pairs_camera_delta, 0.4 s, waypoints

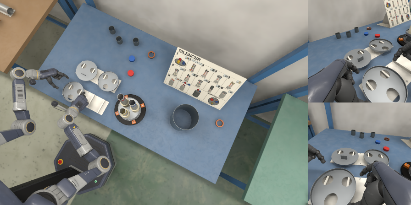R -479 -28 1208, -37 -18 91, 68 -72 14, 51, tips 15 2 125, 15 92 126, 6 43 74, -10 40 66, -21 39 59. L -594 -130 1224, 36 50 79, -68 72 -14, 52, tips 15 -2 124, 15 -93 126, 6 -44 74, -10 -40 66, -21 -39 60. Base. Camera 1260, 1 -18 -98

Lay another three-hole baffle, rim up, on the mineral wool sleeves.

R: position x=-4 y=+4 z=+44 rotation rx=+0.0 ry=-0.1 rz=-0.4 grip=+1 thumb thumb_x=+0 thumb_y=+0 thumb_z=+0 index index_x=+0 index_y=+0 index_z=+0 middle middle_x=+0 middle_y=+0 middle_z=-1 ring ring_x=+0 ring_y=+0 ring_z=+0 little little_x=-1 little_y=+0 little_z=+0 | L: position x=+5 y=+12 z=+44 grip=+1 thumb thumb_x=+0 thumb_y=+0 thumb_z=+0 index index_x=+0 index_y=+0 index_z=+0 middle middle_x=+0 middle_y=+0 middle_z=+0 ring ring_x=+0 ring_y=+0 ring_z=-1 little little_x=+0 little_y=+0 little_z=+0 | base forward=+0 left=+0 turn_left=+0.0
